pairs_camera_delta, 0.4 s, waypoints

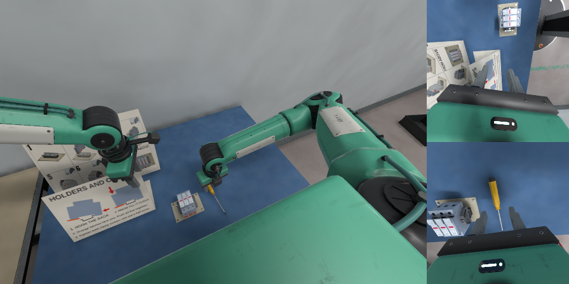R -4 179 700, 0 64 77, 87 -38 32, 51. L -234 104 512, 0 64 77, 16 76 -63, 44. Base. Camera 724, 0 -64 -77

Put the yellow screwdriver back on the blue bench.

R: position x=+0 y=-47 z=-56 rotation rx=+0.3 ry=-0.6 rz=-0.5 | L: position x=+0 y=+0 z=+0 | base forward=+0 left=-1 turn_left=+0.0
